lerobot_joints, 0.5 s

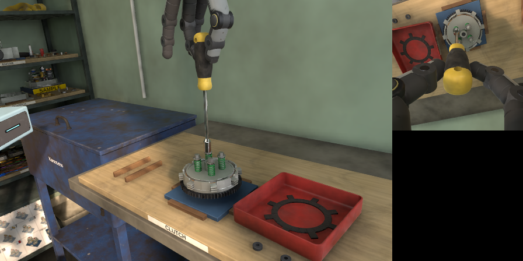R joints 27 22 33 94 -13 68 -114, 704 -20 332, -1 -1 -100, -55 84 0, 26, tips 0 -26 175, 30 95 176, 0 23 177, -30 95 176. Torso joints 498. Camera 723 -590 371, -7 94 -32, 100 5 -7
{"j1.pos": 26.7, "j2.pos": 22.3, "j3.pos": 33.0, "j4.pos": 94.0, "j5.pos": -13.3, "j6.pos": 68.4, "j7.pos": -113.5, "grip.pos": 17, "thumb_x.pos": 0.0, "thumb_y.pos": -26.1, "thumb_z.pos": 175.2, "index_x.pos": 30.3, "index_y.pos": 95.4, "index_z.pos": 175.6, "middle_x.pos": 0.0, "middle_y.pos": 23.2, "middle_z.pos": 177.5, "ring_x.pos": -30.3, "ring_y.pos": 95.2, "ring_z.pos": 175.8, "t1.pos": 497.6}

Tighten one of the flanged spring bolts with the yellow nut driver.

{"j1.pos": 26.8, "j2.pos": 22.5, "j3.pos": 33.0, "j4.pos": 93.7, "j5.pos": -13.7, "j6.pos": 69.2, "j7.pos": -114.6, "grip.pos": 8, "thumb_x.pos": 0.0, "thumb_y.pos": -13.2, "thumb_z.pos": 170.6, "index_x.pos": 30.3, "index_y.pos": 95.0, "index_z.pos": 175.8, "middle_x.pos": 0.0, "middle_y.pos": 1.4, "middle_z.pos": 169.5, "ring_x.pos": -30.3, "ring_y.pos": 94.9, "ring_z.pos": 176.0, "t1.pos": 497.7}
